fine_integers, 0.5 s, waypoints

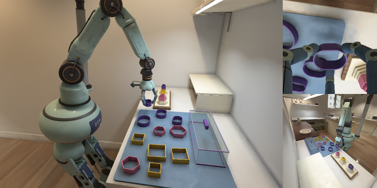R 347 184 86, 0 0 -100, 39 92 0, 48, tips 0 -31 146, 28 16 146, -29 17 146. Base. Camera 476 -740 525, -16 91 -38, 99 17 -2
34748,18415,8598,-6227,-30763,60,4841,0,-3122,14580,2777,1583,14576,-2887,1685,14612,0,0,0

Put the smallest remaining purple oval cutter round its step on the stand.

37864,29609,11214,-6938,-30584,23,3344,0,-2328,14379,1764,1198,14271,-1602,860,14110,-22,-11,1
